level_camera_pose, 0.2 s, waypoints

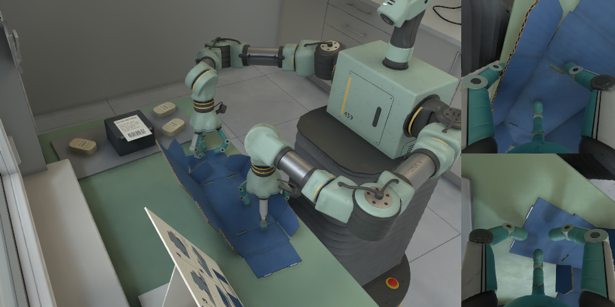R -39 822 1009, 8 98 -15, 43 -17 -89, 38, tips 0 -27 132, 23 14 133, -23 14 132. L 120 819 778, 10 99 6, -7 6 -100, 94, tips 0 55 147, 48 -28 146, -47 -27 147. Base. Camera 839, 2 63 78, 100 -4 0
R490705502508598485543483411038t500500500i500500500m500500500 L530705444510599506493506400094t500500500i500500500m500500500 B500500500

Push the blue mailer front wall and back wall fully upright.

R490703502509598482542480412041t500497501i504502502m496502502 L530707444513599507493508401097t500497500i501500500m491503500
